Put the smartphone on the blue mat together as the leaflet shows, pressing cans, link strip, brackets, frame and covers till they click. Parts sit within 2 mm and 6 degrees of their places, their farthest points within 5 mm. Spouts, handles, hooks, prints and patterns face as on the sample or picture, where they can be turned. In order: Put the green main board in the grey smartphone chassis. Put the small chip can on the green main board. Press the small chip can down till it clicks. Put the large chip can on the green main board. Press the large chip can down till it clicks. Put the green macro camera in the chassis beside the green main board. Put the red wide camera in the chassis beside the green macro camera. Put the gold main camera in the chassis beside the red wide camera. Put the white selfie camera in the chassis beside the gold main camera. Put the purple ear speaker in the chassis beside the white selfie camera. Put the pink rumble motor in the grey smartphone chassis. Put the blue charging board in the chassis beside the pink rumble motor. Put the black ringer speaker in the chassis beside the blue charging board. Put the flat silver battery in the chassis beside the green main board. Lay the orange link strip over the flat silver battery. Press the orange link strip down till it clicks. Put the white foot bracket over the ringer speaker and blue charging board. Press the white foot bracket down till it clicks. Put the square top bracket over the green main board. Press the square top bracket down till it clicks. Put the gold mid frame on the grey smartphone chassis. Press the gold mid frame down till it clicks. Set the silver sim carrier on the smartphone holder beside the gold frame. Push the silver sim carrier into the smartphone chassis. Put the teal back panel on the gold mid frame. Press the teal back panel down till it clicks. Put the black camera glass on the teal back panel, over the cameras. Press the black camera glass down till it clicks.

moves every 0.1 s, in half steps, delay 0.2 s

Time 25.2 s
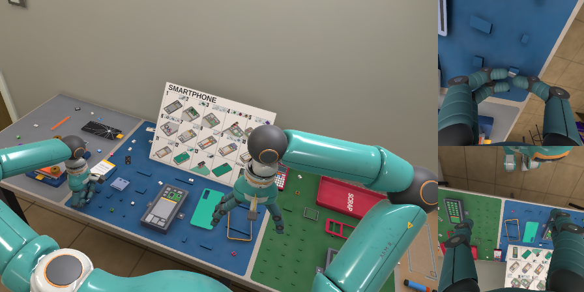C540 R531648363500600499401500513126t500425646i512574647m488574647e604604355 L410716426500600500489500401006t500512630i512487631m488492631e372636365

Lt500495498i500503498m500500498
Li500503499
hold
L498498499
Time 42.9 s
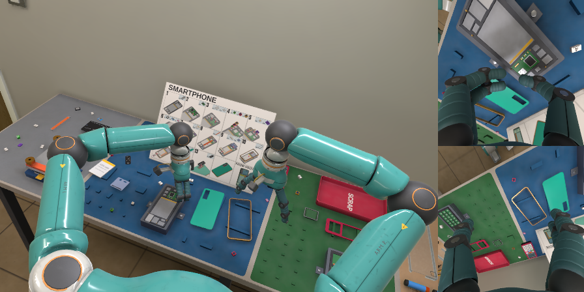C540 R547667394500600500423500564126t500425646i512574647m488574647e611617357 L489701427504599488469512594016t500518632i512485631m488485631e418642401

hold
hold
hold
L500500500
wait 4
R516504500500506500500t500502500i500498500m500498500 L486498501500494500500
R537510503500514500500t500511500i500489500m500489500 L467494502500486500500e469488489
R565516507499524502500t500512500i500488500m500488500 L440490500500478500500
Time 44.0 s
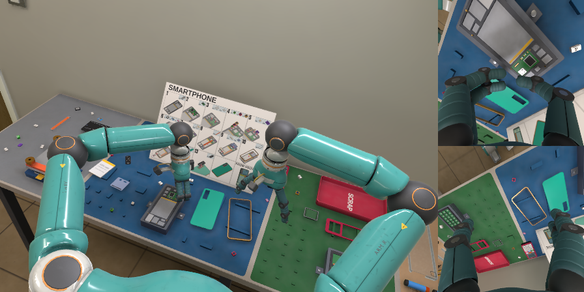C540 R549668394500600500426500567126t500427646i512572647m488572647e612617357 L486701427504599488465512593014t500516630i512485631m488485631e417641401

R587522509499532502500t500510499i500489499m500489499 L417486501500470500500
R599524508500536500500t500507499i500490499m500490499e546516441 L406484499500464500500
R602524508501538498500t500506500i500489500m500489500 L402482499500462500500
R602524508501538498500t500506500i500488500m500488500 L402482499499462502500
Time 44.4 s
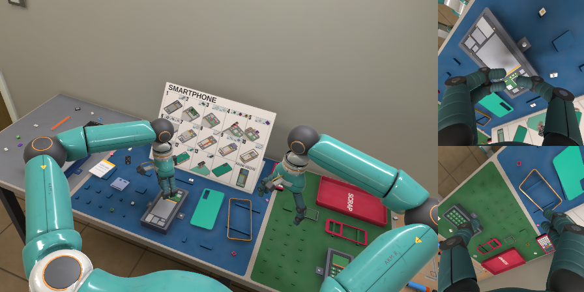C540 R566672396499600499441500581102t500439645i512558647m488558647e621621347 L471698427507599490447512584014t500516630i512485631m488485631e402638394

R605526510500538500500t500506500i500487498m500487498 L401484501499462502500e430484446
R604526511500536500500t500507500i500488494m500488494 L401484501500462500500e434480442
R602524510500536500500t500508500i500487488m500487488 L401482501500462500500
R602524510501538498500t500509499i500488486m500488486 L401482501499462502500
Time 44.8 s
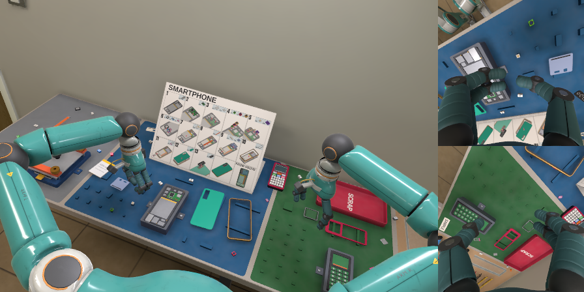C540 R589678398499600500466500594079t500446646i512543644m488543644e628625335 L449694427510599492425513565014t500516630i512485631m488485631e387635382

R601526509501538498500t500509496i500489490m500489490 L403484500499464502500
R602526510500538500500t500510492i500490495m500490495 L403484500499464502500
R603524509500536500500t500510489i500491499m500491499 L409484501499466502500
R603524509501536498500t500512488i500495500m500495500 L433488501500474500500
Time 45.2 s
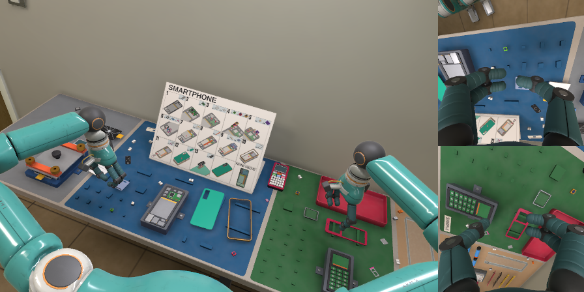C540 R611683400499600500495500600053t500458642i512528631m488528631e631629328 L427690427512599495410513541014t500516630i512485631m488485631e376633369

R602526510501536498500t500510492i500495500m500495500 L459492499502484501500
R604526511500538500500t500508496i500495500m500495500 L478496501501492503500
R602526510500538500500t500506499e497504512
R601532509500538500500t500505500
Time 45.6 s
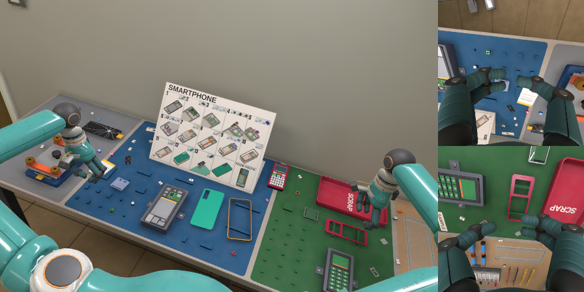C540 R637689402499600500527501596031t500472630i512520631m488520631e632631328 L417688427512599497405512528014t500516630i512485631m488485631e372633364

R594536510501536498500t500503500i500500499m500500499 L502500501500500500500
R575558506499528497500t500509496i500495497m500495497
R548576505501516498500t500503499i500499500m500499500
R523568504t500506497i500495498m500495498
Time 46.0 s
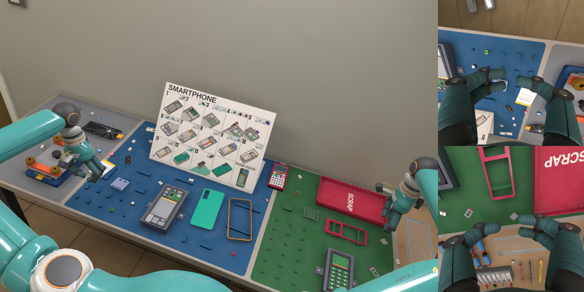C540 R654698403499600499548501588023t500477629i512518630m488518630e631634333 L417688427511599497405512528014t500516630i512485631m488485631e373633364

R506546501500502500500t500512494i500490496m500490496
R497524501t500500501i500502501m500502501
Rt500497503
R500500500
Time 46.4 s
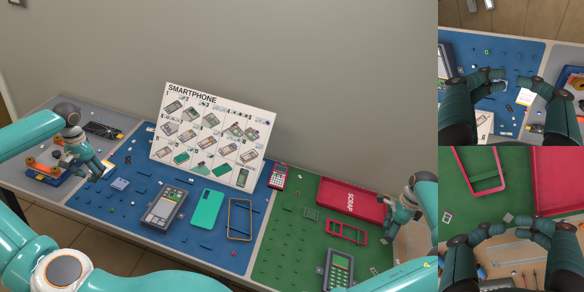C540 R657709404499600500550501586007t500487625i512511627m488511627e631638335 L417688427511599497405512528014t500516630i512485631m488485631e373633364

hold
R500498500500498500500
R500500500501486498500
R501500498501468498500
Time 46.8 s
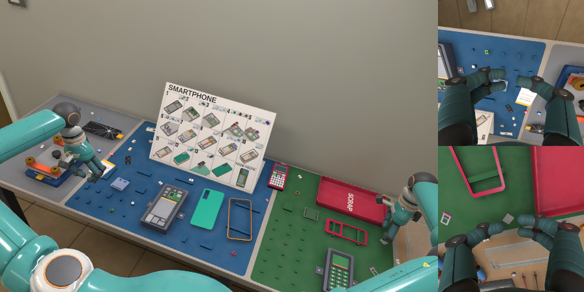C540 R657709404500600500550501587020t500481629i512518630m488518630e631638335 L417688427511599497405512528014t500516630i512485631m488485631e373633364

R502500497500444500500
R503500495500422500500e500496500
R505500496501410498500
R505500496501404498500
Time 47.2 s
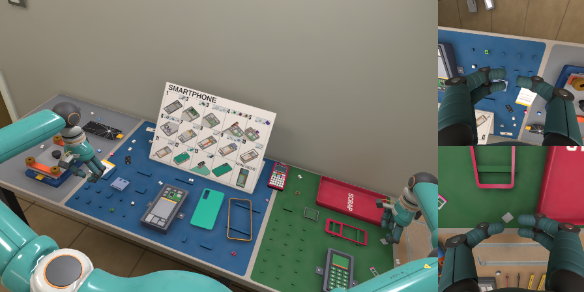C540 R658709403500600500503500600020t500481629i512518630m488518630e632637335 L417688427511599497405512528014t500516630i512485631m488485631e373633364

R504500493501404498500
R504500493501404498500
R506500494499406497500
R505500496499414497500
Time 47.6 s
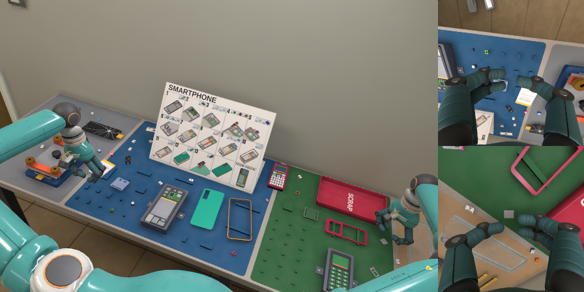C540 R659708402500600500443500582020t500481629i512518630m488518630e632638333 L417688427511599497405512528014t500516630i512485631m488485631e373633364

R502500497500434500500e498494499
R502500497500458500500
R501498498500478500500
R500500500
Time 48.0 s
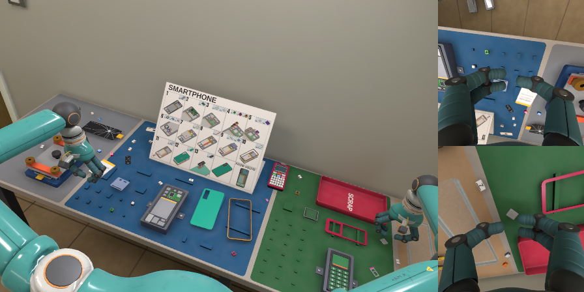C540 R659708401500600500410500544020t500481629i512518630m488518630e632638333 L417689427511599497405512528014t500516630i512485631m488485631e373633364

hold
hold
R500514500
R499528502
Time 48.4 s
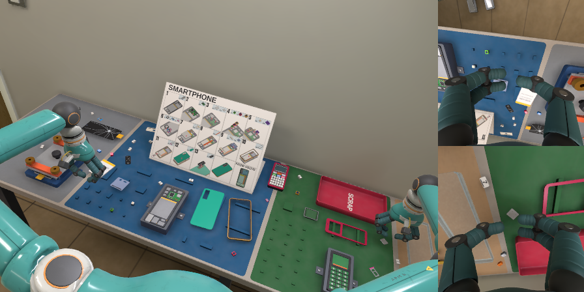C540 R659708401500600500409500541020t500481629i512518630m488518630e632638333 L417688427511599497405512528014t500516630i512485631m488485631e373633364

R499538502
R500542500
R500532500
R499520502
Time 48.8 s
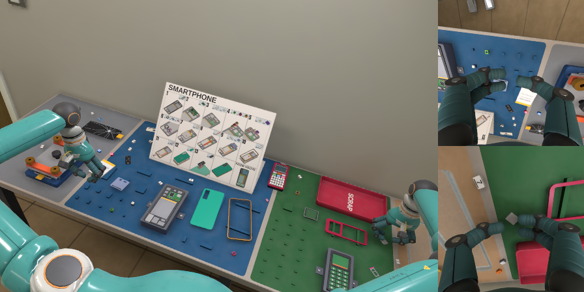C540 R659717401500600500409500541020t500481629i512518630m488518630e632640334 L417688427511599497405512528014t500516630i512485631m488485631e373633364

R499508502
hold
R500506500500498500500
Rt500500501 L500500500
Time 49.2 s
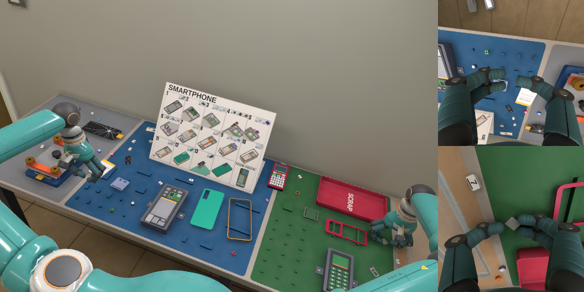C540 R659718401500600500409500541020t500481629i512518630m488518630e632641335 L417688427511599497405512528014t500516630i512485631m488485631e373633364

hold
Rt500505501i500497501m500496501
R500504500i500496501
Rm500495500
R500504500t500503500i500495500m500495500
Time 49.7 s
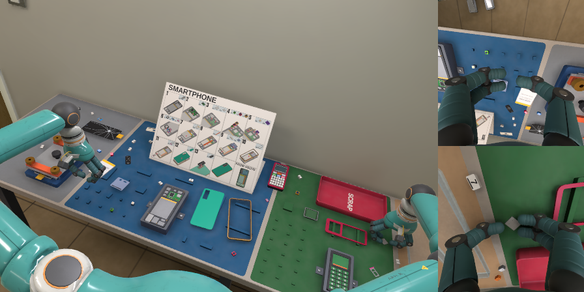C540 R659718401500600500409500541017t500483629i512517630m488517631e632641334 L417688427512599497405512528014t500516630i512485631m488485631e373633364

Rt500503500i500495500m500495500
Rt500498500i500500499m500495500
Ri500500499m500494499
Rm500494499
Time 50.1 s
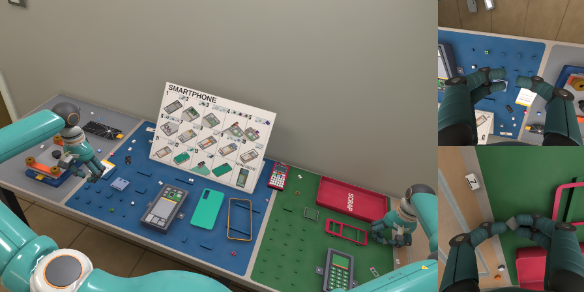C540 R659718401500600500409500541012t500485630i512514631m488513632e632641335 L417688427512599497405512528014t500516630i512485631m488485631e373633364

Rm500494499
R501500498m500495500
R501494498t500502500i500499500m500500499
R501488498t500504499i500497499m500499499
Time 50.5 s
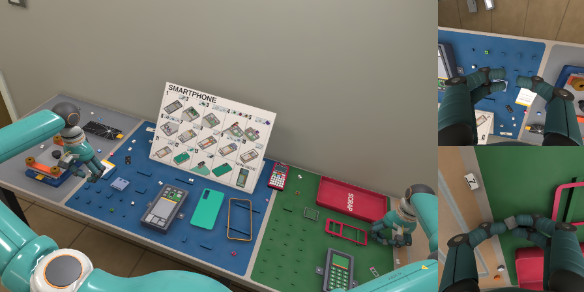C540 R659718401500600500409500541010t500484629i512515630m488507630e632641334 L417688427511599497405512528014t500516630i512485631m488485631e373633364

R500482500
R500480500t500503501i500498501m500498501
R500482500t500504501i500496501
R500490500t500504501
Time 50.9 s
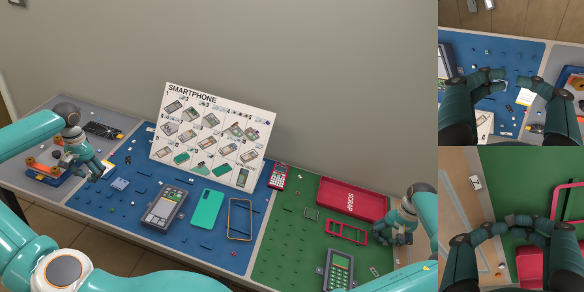C540 R659715401500600500409500541005t500487628i512512629m488506630e632640334 L417688427511599497405512528014t500516630i512485631m488485631e373633364

Rt500505500i500495500
Rt500504500i500495500
Rt500499500i500499500
Rt500501499i500499499m500498499
